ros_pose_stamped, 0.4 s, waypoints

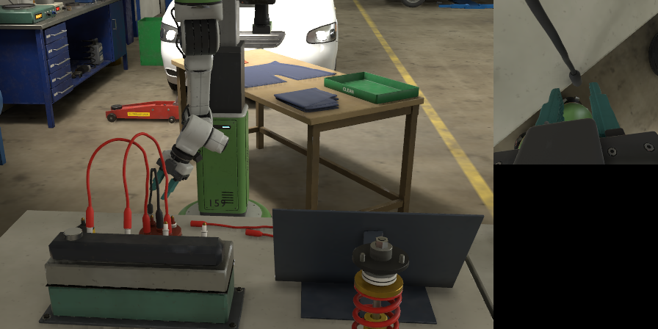R 487 -114 840, 9 -52 -85, -37 -81 45, 36. Base. Camera 2138 318 1578, -93 -9 -36, -9 100 -1
pose: {position: {x: 0.4868, y: -0.1140, z: 0.8400}, orientation: {x: 0.947, y: -0.168, z: 0.094, w: 0.256}}
gripper: {position: 0.0358}
base: {forward: 0.0000, left: 0.0000, turn_left: 0.000}

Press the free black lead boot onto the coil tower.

pose: {position: {x: 0.4856, y: -0.1290, z: 0.8113}, orientation: {x: 0.947, y: -0.168, z: 0.094, w: 0.256}}
base: {forward: 0.0001, left: 0.0000, turn_left: 0.000}
